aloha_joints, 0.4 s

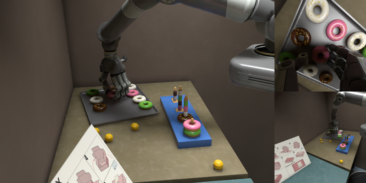R joints -37 66 -39 77 -118 -63 9, 697 157 38, 0 0 -100, -100 8 0, 55, tips 0 -39 176, 30 36 178, 0 39 178, -30 36 178. Torso joints 809. Camera -207 1144 629, 56 -72 -40, -80 -60 -3
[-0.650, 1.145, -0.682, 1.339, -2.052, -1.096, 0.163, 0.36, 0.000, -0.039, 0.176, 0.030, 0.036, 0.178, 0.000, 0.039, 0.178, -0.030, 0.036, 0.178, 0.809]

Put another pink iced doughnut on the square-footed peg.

[-0.740, 0.977, -0.714, 1.580, -2.081, -1.045, 0.023, 0.26, 0.000, -0.037, 0.176, 0.030, 0.035, 0.178, 0.000, 0.035, 0.177, -0.030, 0.036, 0.178, 0.809]
